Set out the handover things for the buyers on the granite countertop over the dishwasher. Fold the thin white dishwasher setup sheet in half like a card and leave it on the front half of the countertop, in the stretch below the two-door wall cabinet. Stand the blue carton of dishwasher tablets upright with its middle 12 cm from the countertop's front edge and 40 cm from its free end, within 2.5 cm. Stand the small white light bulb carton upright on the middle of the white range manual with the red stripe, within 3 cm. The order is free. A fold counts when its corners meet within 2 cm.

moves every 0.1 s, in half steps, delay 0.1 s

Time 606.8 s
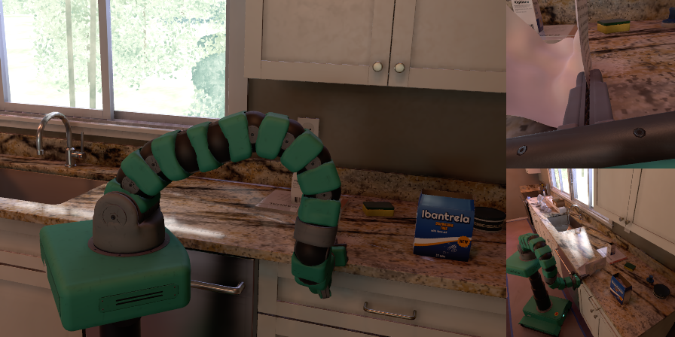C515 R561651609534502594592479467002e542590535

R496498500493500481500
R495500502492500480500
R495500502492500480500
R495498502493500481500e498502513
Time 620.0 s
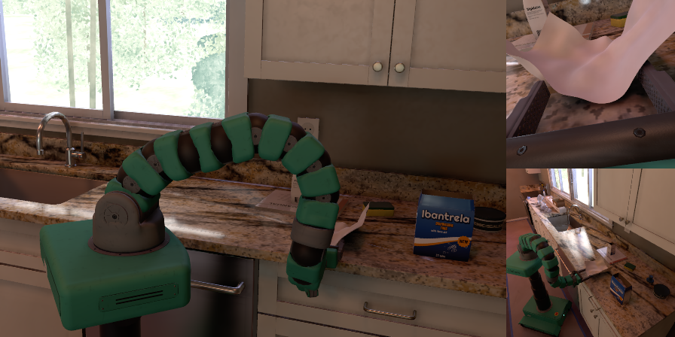C515 R555652614530501595595497470095e541592539

R500486500500500500490
R500490500501500498490
R500494500501500498490
hold
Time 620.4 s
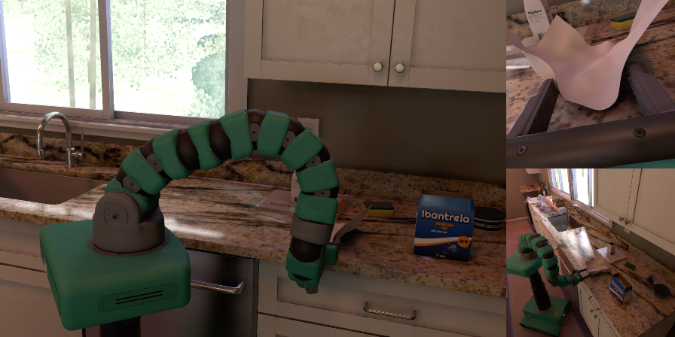C515 R555650614531501595595496469070e541591539

hold
hold
hold
hold
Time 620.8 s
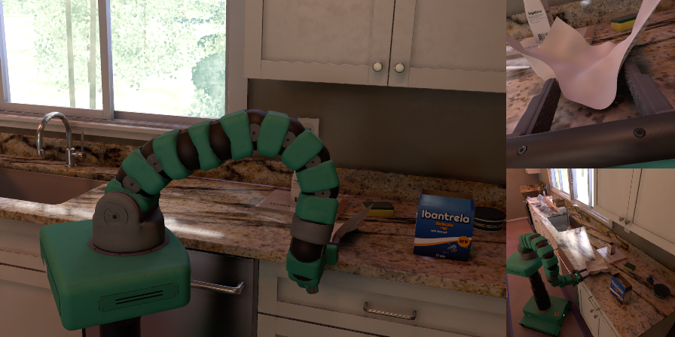C515 R555650614531501595595496469070e541591539

hold
R498494499500500500490
R498492499500500500490
R500490500500500500490
R500490500500500500490
R498492499500500500490
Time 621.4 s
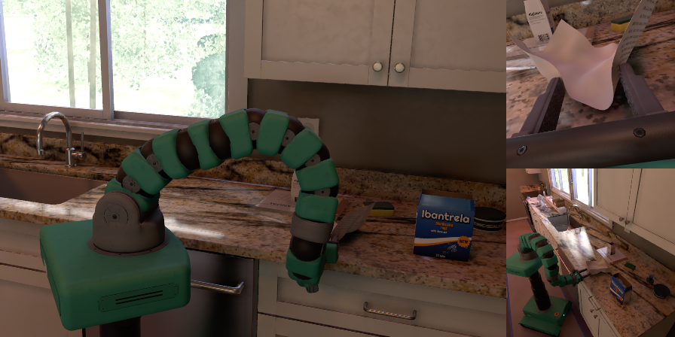C515 R555649614531501595595496469060e541589539

R498496499500500500490
R500498500500500500490
R500498500500500500490
R498496499500500500490
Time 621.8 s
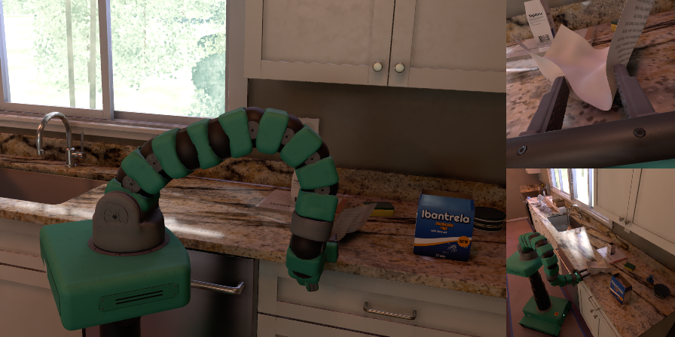C515 R555649614531501595595497469040e541589539

R498496499500500500494
hold
hold
hold
